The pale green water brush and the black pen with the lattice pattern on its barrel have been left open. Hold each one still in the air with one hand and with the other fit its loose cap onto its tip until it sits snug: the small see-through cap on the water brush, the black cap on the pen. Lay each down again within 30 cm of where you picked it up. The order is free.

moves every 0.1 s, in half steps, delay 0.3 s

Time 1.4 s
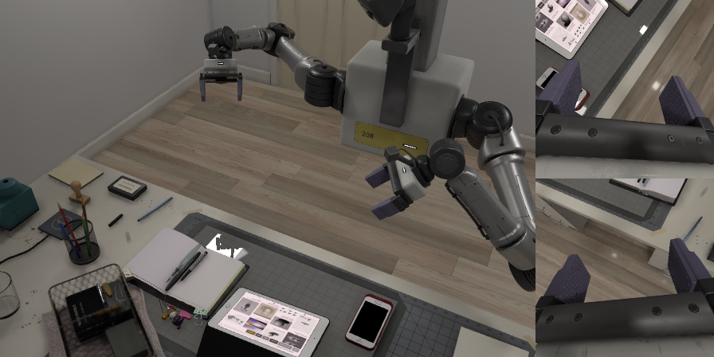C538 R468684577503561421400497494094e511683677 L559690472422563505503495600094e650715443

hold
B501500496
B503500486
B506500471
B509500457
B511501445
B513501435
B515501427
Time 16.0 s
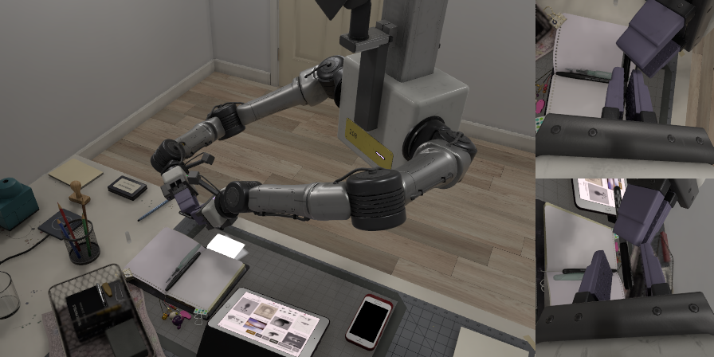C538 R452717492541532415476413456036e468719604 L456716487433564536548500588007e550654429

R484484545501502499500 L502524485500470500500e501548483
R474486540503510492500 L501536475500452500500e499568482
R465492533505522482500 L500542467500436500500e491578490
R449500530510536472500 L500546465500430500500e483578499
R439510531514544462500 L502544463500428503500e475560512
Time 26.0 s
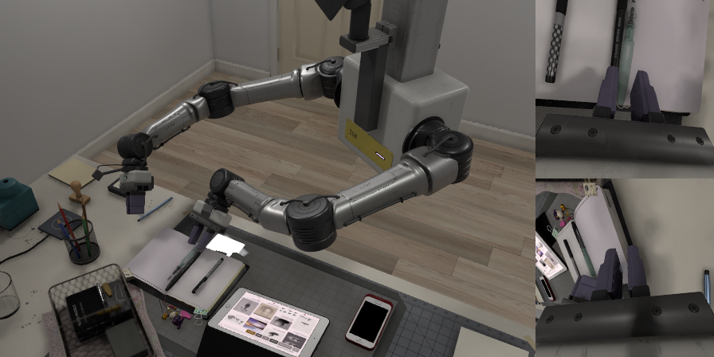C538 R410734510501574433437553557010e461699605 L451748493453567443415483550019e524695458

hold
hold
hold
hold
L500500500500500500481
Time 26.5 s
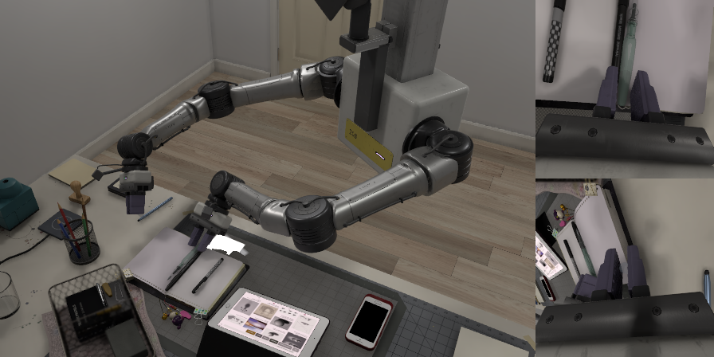C538 R410734510501574433437553557010e461699605 L451749493453567443415483550019e524696459

hold
hold
hold
hold
hold
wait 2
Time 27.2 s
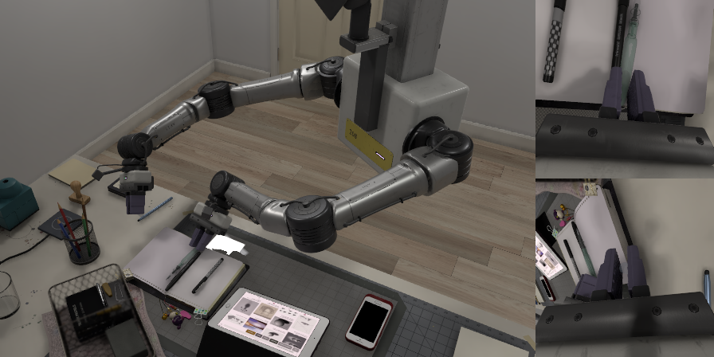C538 R410734510501574433437553557010e461699605 L451749493453567443415483550011e524696459

R500498500 L500496500500502500500
R500490500500502494500 L499486501500508500500
R503480500500504489500 L499472501497518500500
R503470500499508482500 L500460500496530498500
R506466500501510475500 L503452500494544500500
R510466502500512467500 L507452499493554498500e528448442
R517468504500514465500 L511454498493558498500e532444440
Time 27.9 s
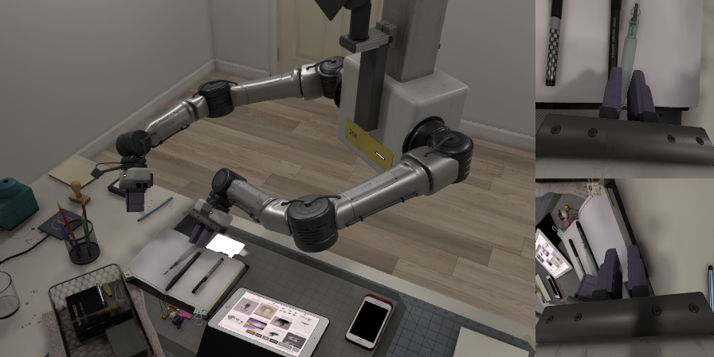C538 R410731510504574433441556558010e461699604 L451745493448567446420484558011e524694457

R521472508500514465500 L517456498493560498500
R525474510500514465500 L521458499493560498500
R528476510500514465500 L524458497492560497500
R529476508502514463500 L523458495492560497500
R529476508502514463500 L524460497493560498500e550452451
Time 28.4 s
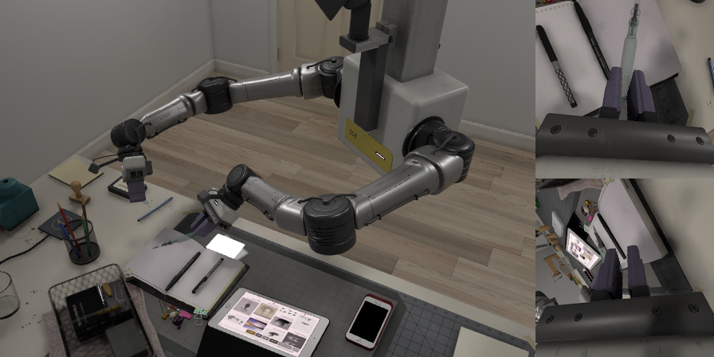C538 R414723511517571432467570564010e460695604 L454733493429565473457489590011e532682443

R528476510500514465500 L524460497493560498500e551448455
R529478511500514465500 L526458498493560498500e548438467
R529478511499514463500 L526460498493556498500
R528478510499514463500 L520468498496546498500
R527478508500512467500 L514478498496532498500
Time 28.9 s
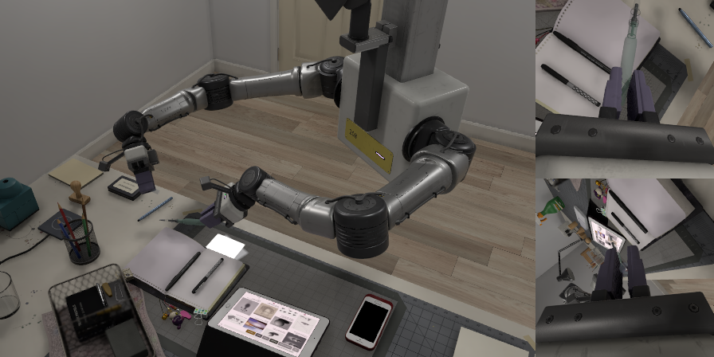C538 R422717514530564429500574567010e460695608 L460723492425566509509497600011e545670429

R522482507501508477500 L507490499497516500500
R514488506500504489500
hold
R503498500
hold
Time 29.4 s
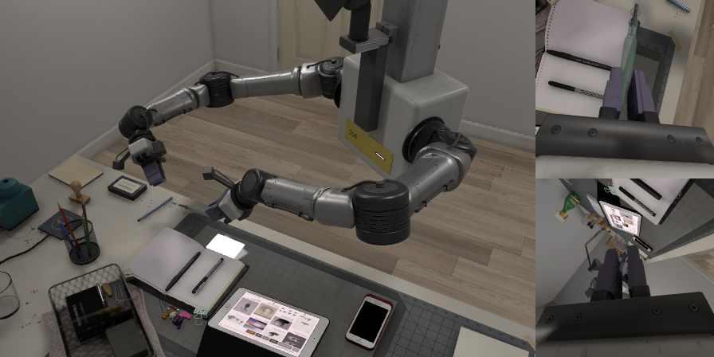C538 R428711516538555425526571565010e461696614 L465717491431567528538500592011e552658425

hold
R496512490
R494524476500502500500
R493536463500504500500
R493540457500504500500
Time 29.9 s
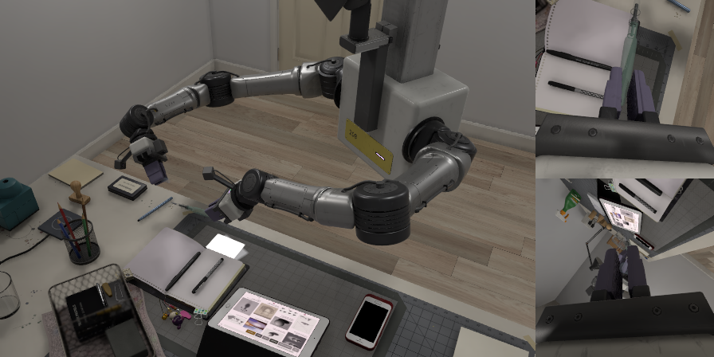C538 R429711516538554425527571565010e461696615 L465717492431567528538500593011e552659425

R500534465500504500500
R508522473
R511508485
R512502492
R513500493
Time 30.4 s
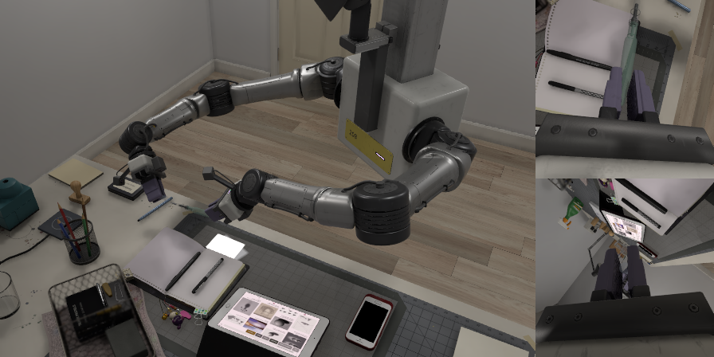C538 R428720507536554424529571565010e461699607 L464717491431567528538500593011e552659425

R516500494
R522500491
R526500490
R527502488
R527500488
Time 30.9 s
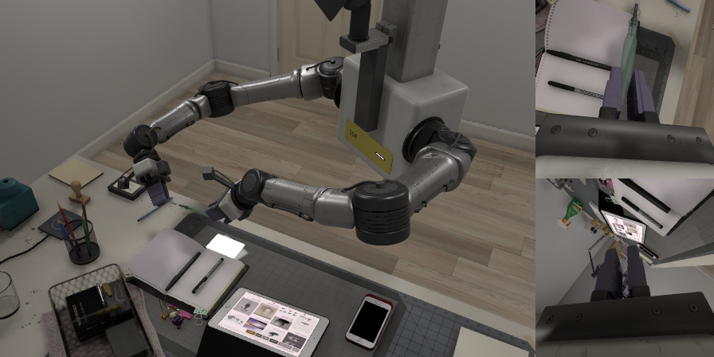C538 R432720505536555424529571565010e461700607 L464717492431567528538500593011e552659425

R523500490 L497500503
R519500491 L493498504
R517500492 L490498504
R522498488 L486498505
R525500485 L483500508
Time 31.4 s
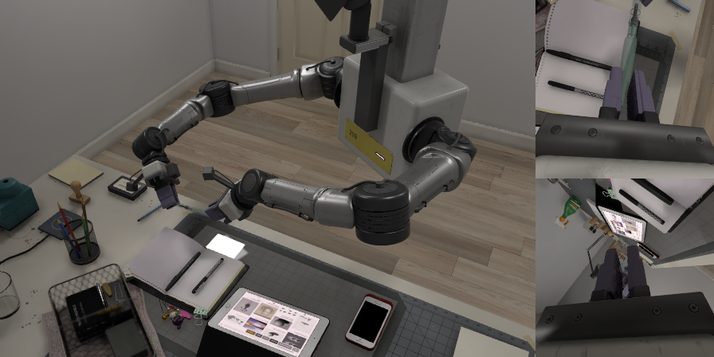C538 R437720502535555424529571565010e461700608 L465717492431567528538500593011e552659426

R526500484 L481498509
hold
hold
R526502484
hold
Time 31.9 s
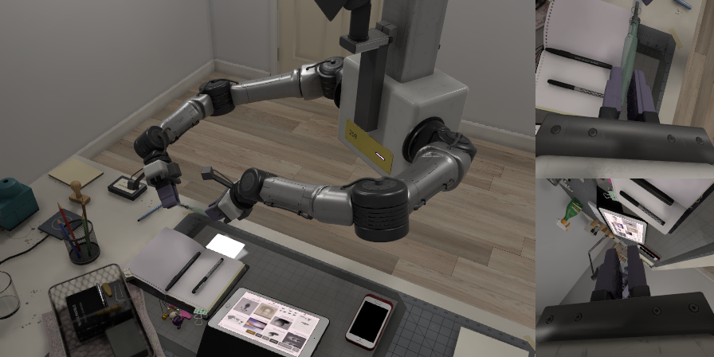C538 R438720502533555424529571564010e461700609 L465717492433569528538500593011e552657426

hold
R519502488 L486498505
R513502491 L490498504
R507504493 L493498501
R502502496 L496500501e499504499
hold
L497500503501500501500
L499500501
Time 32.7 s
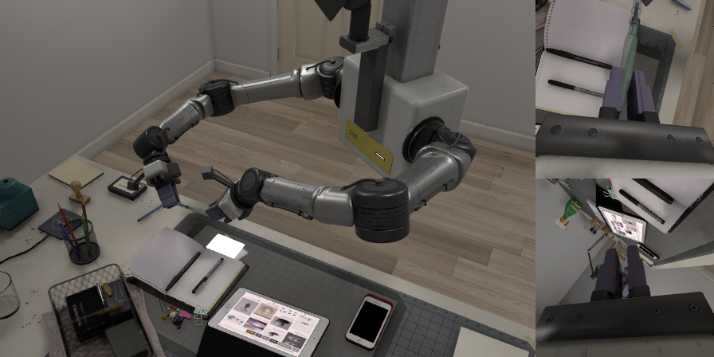C538 R438720502535555424529571565010e461700609 L465717492432568528538500593011e552658426

hold
R503500497499500499530
hold
hold
hold
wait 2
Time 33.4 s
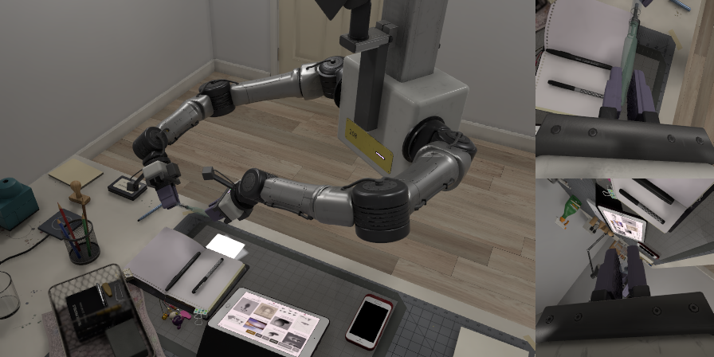C538 R438720502535555424529571565010e461700608 L465717492432568528538500593011e552657426

hold
hold
R499498501
R498492510
R496484520 L500502500500498500500
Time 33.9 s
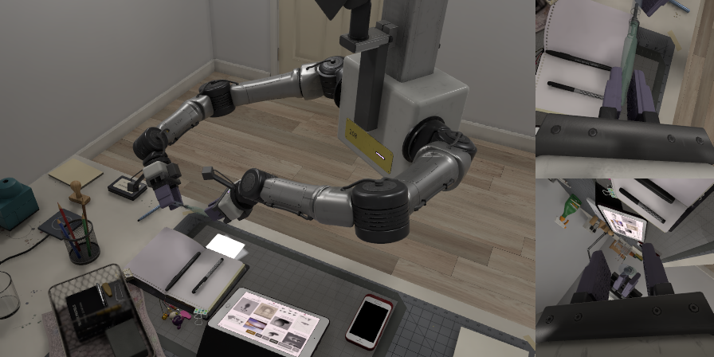C538 R438720502536554424529571564040e461700608 L464717492431567528538500593011e552658426

R489476532 L496512498500488500500
R479474539 L493524498500472500500
R470480536 L489536497500454500500e471554510
R463488531 L487542495500440500500e458552525
R460488537 L489546494500434500500e449546539
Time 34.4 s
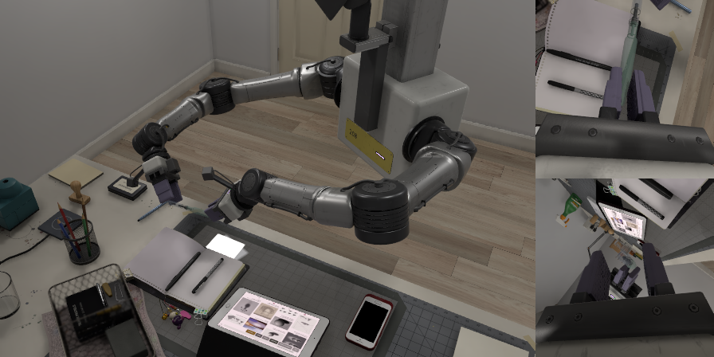C538 R437717505536554424529571564040e461699611 L464718491431567526535500594011e551659426

R457482548 L489546494499432501500
R465476559 L490548495499430501500
R478472561 L492548494500430500500
R488476555 L495548494500432500500e448544562
R493482539 L499548493500432500500e452542566
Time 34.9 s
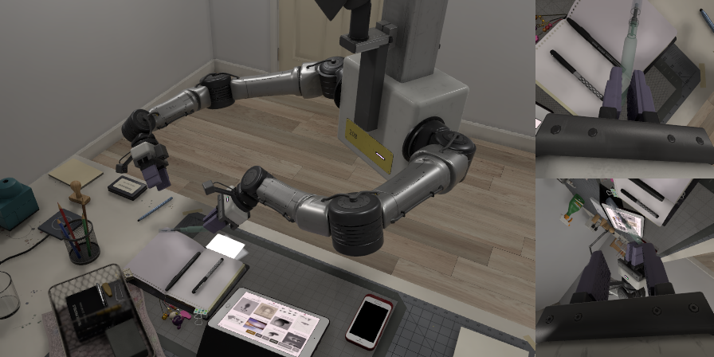C538 R428713515536554424529571564040e461697615 L461728490427567489485500599011e541672432

R496492520 L502548493500432500500e459544562
L505548493500434500500e465550562
R501502499 L506540495499446499500
L506526497499462499500
L501522499500480500500
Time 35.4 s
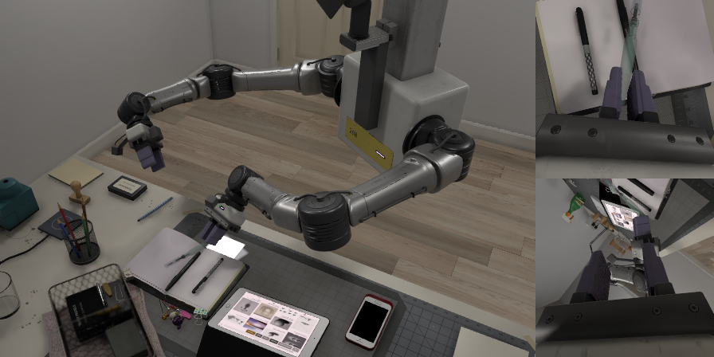C538 R424708527536554424529571564040e462694622 L460741488447567449430499572011e528684448

L501518499
L501512499
L500508500
hold
L500502500
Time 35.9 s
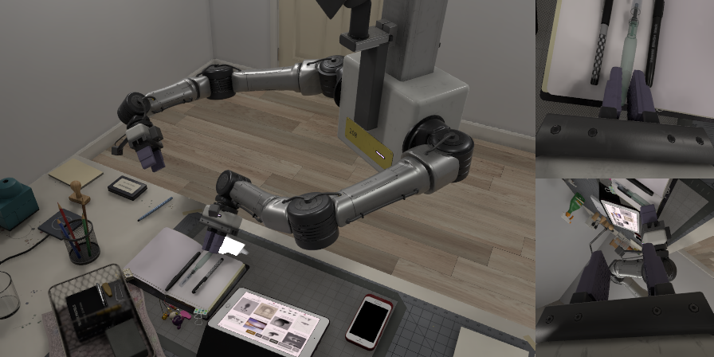C538 R424708527536554424529571564040e462694622 L461748488465567435412500548011e525692456

hold
hold
L500500500500500500510
hold
hold
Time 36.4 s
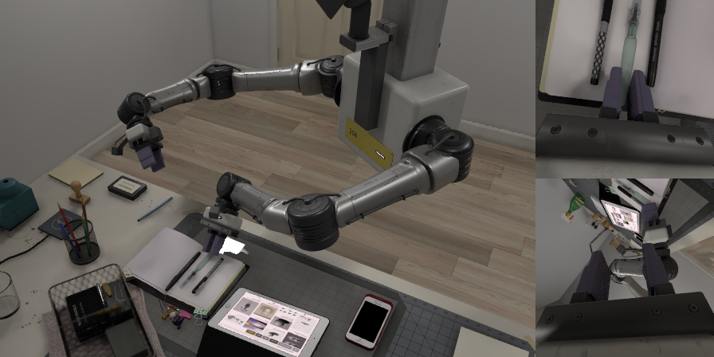C538 R424708527536554424529571564040e462694622 L461749488464567435412500548011e525693456

hold
hold
hold
L500496500
L501480504
L505458509
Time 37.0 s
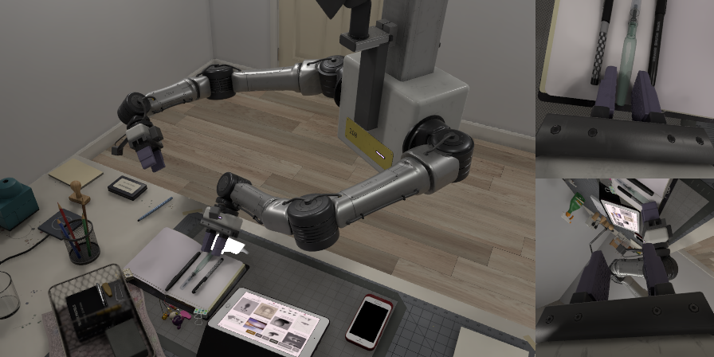C538 R424708527536554424529571564040e462694622 L461749488464567435412500548021e525693456

L510438520e491444505
L516426529e490426509
Re499502499 L520422536e489416518
L523428536e492414524
L519442532e495418527
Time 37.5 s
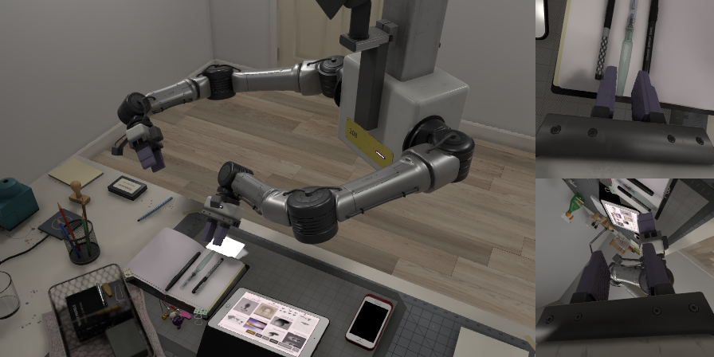C538 R424708527536554424529571564040e462694622 L463740491464567435412500548021e524687456

L513458523e498436524
L508478512e499464514
hold
L500500500
hold
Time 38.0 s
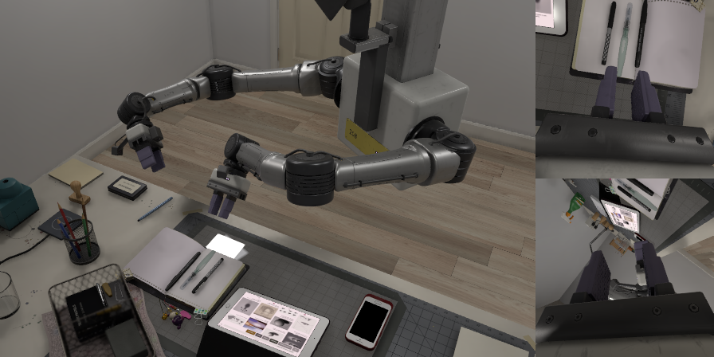C538 R424708527536554424529571564040e462694622 L467725498464567435412500548021e522667462

hold
hold
hold
hold
hold
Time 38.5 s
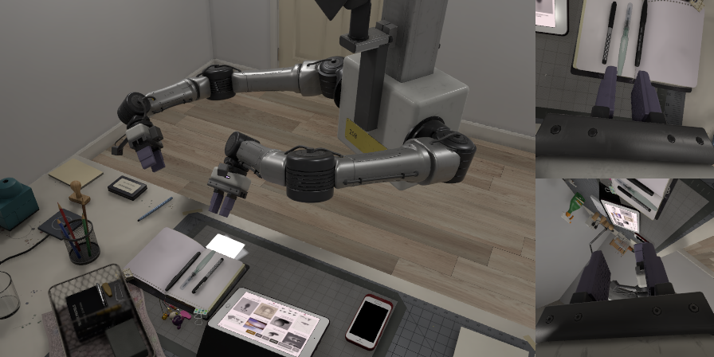C538 R424708527536554424529571564040e462694622 L467724499464567435412500548021e522665462

hold
hold
hold
hold
hold
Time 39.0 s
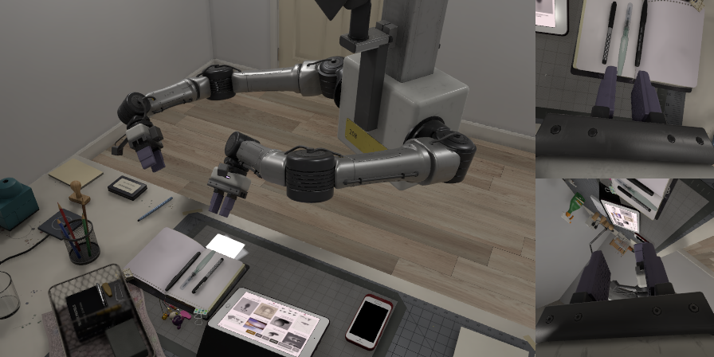C538 R424708527536554424529571564040e462694622 L467724499464567435412500548021e522665462

done
